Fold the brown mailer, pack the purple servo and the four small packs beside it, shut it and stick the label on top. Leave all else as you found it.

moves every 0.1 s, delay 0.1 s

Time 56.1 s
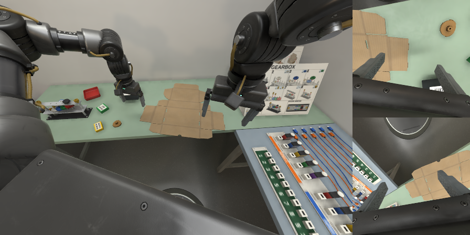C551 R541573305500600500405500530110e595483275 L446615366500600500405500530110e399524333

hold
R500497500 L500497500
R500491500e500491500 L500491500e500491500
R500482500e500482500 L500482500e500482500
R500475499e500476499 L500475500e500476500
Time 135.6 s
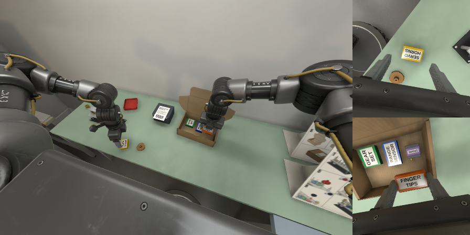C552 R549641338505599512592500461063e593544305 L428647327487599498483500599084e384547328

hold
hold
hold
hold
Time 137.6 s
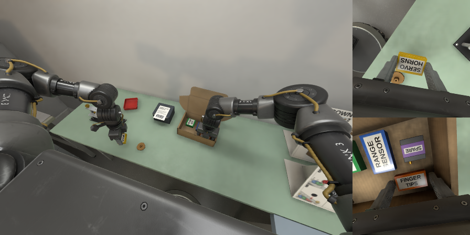C551 R549662339505599512592500461075e591560306 L429647329488599499486500599058e384551327

R501455500 L559486514498537498500e557476536
R502442500501499500500 L570494517499543498500e567485537
R505442499500497500485 L575498516499547497500e567495530
R513443497499488500500 L577499517500548496500
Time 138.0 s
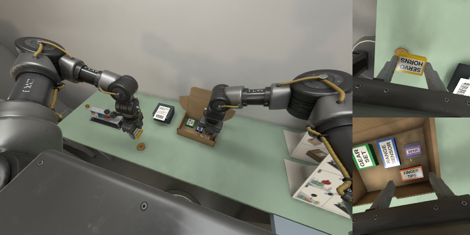C552 R550645338505599513592500462075e593550305 L454641334491600501541502591058e404543339

R524448494499477500500 L577501517501549497500
R538452491499465501500 L578499518502549497500
R547459489499457501500 L579499517502548498500e566498507
R552467487499453501500e552469463 L578499517503548499500e565497502
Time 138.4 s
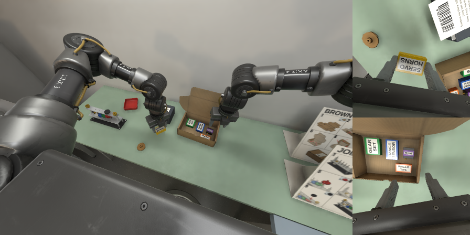C552 R561624336500599513600500497060e606533299 L485641341498600506590500544058e432543347

R552474487500452501500e548476462 L577500517504548499500e563497497
R552482487501451501500e546484461 L576500518504549500500
R551490487502451501500e541492463 L571500517505545500500
R551498487502452502500e535498466 L547499511504529500500
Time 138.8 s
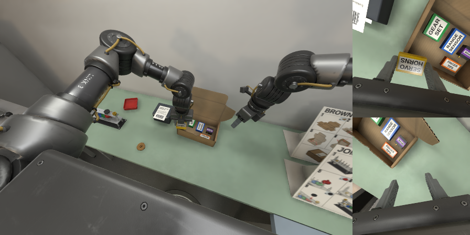C551 R582615331491599511579501561060e626522284 L517640348503599510597500478058e459541347

R548503488503455502500e529501470 L519499505502512499500
R530503492502471501500
R510500497501488500500
hold
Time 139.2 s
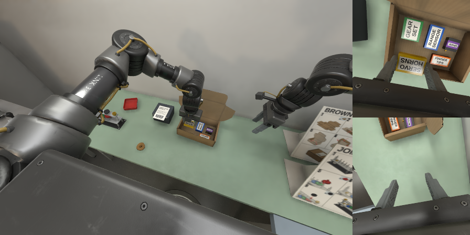C551 R597615326483598507540500592060e637522272 L525640350505599512592500460058e468541345

hold
R501501500500500500500
hold
R500500500
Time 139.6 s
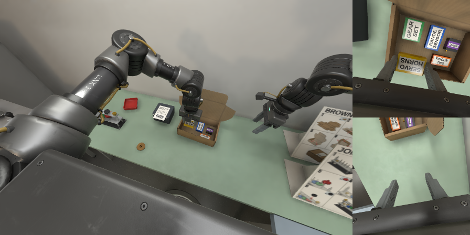C551 R598615326484598507539500592060e637522272 L525640350506599512592500461058e468541345

R490497515499500498500 L499510500
R475492540498500495500 L499529500
R463488561497500493500 L499542501
R458487568496500492500 L498544502
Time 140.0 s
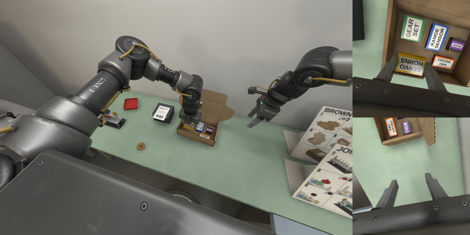C551 R591613337487599505539500592060e630521280 L524647350505599512592500461058e468545346

R466489553497500493500 L499537501
R481493526 L500529499
L501517498
L502507498
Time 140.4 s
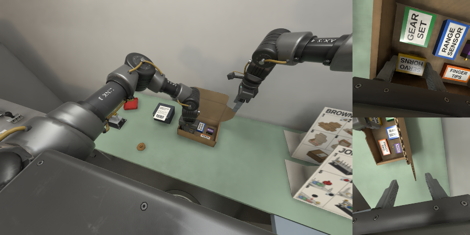C552 R581609354495600501539501592060e605520295 L525662350506599512592499461058e472556344

L502501499500500500512
hold
hold
L499501500500500500500
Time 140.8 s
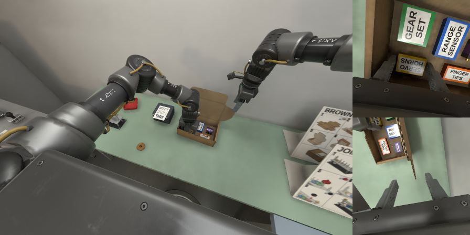C551 R581609354495600502539500592060e604520296 L525663350505599512592500461065e471558344

L500487499
L501463499
L500444501e494456502
L498439501500502500500
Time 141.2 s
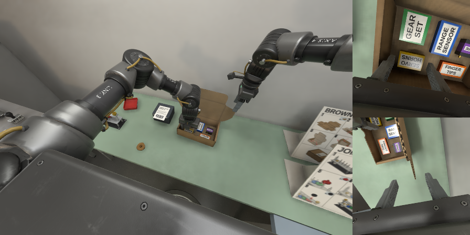C552 R581610354495600502539500592060e604520296 L525654350505599512592500461070e470554345

L495438504499508501490
L491438508499517502500
L487438515499528503500
L483442521498538504500
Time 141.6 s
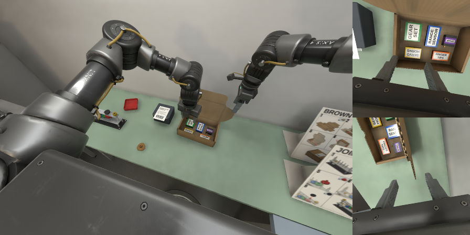C551 R581611354495600502539500592060e605521296 L522630352506599511584501446060e465535345

L482452526498544504500
L485464531498547503500e489469490
L489477535498548503500
L493489539498549502500
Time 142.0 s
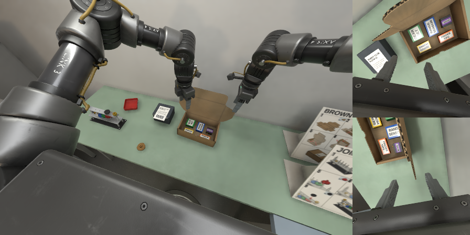C551 R581610354495600502539500592060e605520296 L516611364506600505537502407060e457518342

L496497542499549501500e516504499
L496502545499550501500e523517502
L497503535499539501500e522521503
L499503517500520500500e513512502
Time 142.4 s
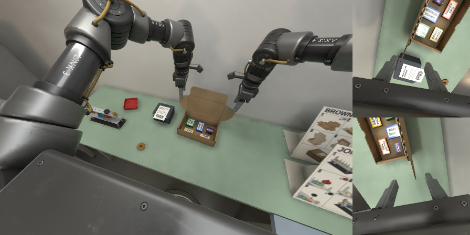C551 R581609354495600502539500592060e605520296 L514609379506600499478500403060e463519341

R500500500 L500501504501506500500
hold
hold
hold
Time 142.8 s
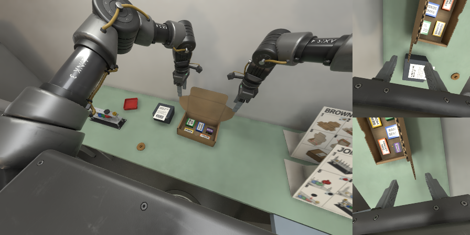C551 R581610354495600502539500592060e605520296 L514610383505600498461500408060e466522341

hold
R501501501 L500501500
L500501500
R501500500
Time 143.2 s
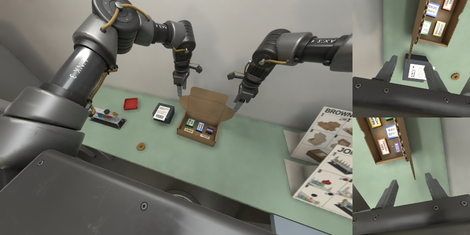C552 R581610354495600502539500592060e604520296 L514610383505600498461500408060e466522341

hold
hold
hold
R497508503 L503508500
R495516506500499500470 L505515500500500500470
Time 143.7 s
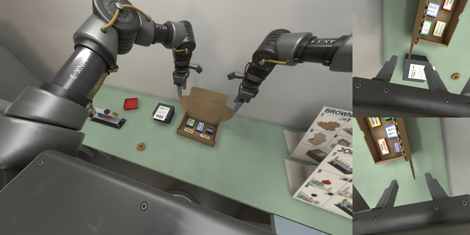C551 R581610354495600502539500592060e604520296 L514610383505600498461500408060e466522341

R496521506 L505521500
R498521504 L503521501
R498521501 L502521499e502521505
R498520499500500500469 L501519499500500500469
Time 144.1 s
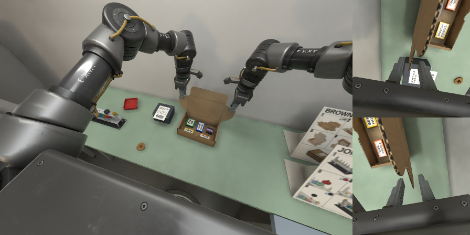C552 R580618356495600502538500592030e602526298 L516618383505600498461500408030e468527342

R499512500 L500513499
R500504500
hold
R499500499501503500500 L500500498500497500500
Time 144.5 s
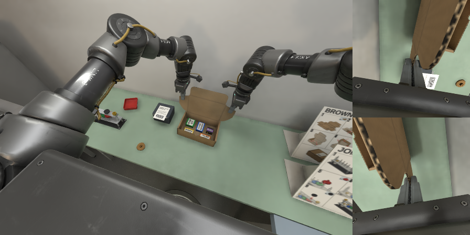C552 R580622356495600501538501592002e602529300 L516622383505600498461500408002e469532343

R498500497501514500500 L499501495500486500500
R496500494500527500500 L498501492500473500500
R493500492500537500500 L499501489499463500500
R491500491500541500500 L500501488499459500500
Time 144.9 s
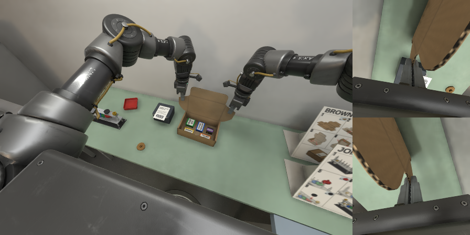C551 R579622355496600503560500580002e604530299 L515622381505600500485501401002e466532344

R489500492500542500500 L502501487499457500500
R488500494500543500500e500504501 L504501487500457500500
R487501495501543500500 L505501487500456499500
R486501496502543500500 L506501487501457498500e497501501
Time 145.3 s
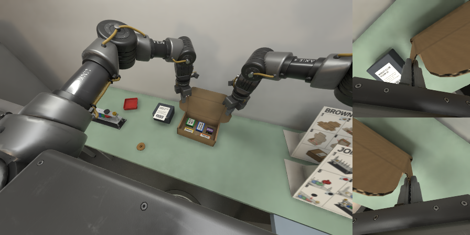C551 R575623352498600506595500532002e607533299 L516622376505600503543501410002e461535346

R485501496503543500500e493501503 L507501487502457498500e500498500
R485502497504542500500e491500504 L508502488503458497500e502496499
R486503497506538500500e494501503 L508503488505462495500e498500500
R487504495509532499500e494498502 L505504488507468494500e492504502
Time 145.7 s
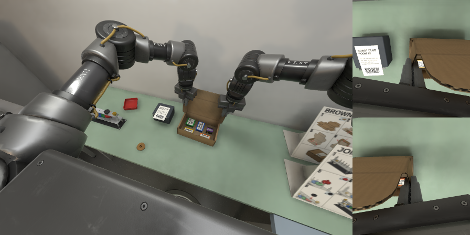C551 R569623350504599511596499473002e605534300 L519623371505599510586501450002e461535346

R490507490514518497500e497495500 L500507486512482492500e485505503
R492510486517506493500 L496510485517494492500e479508504
R493512483519500492500 L493512484519500492500e481511504
R494513484519499491500 L493513484520500492500e489513503
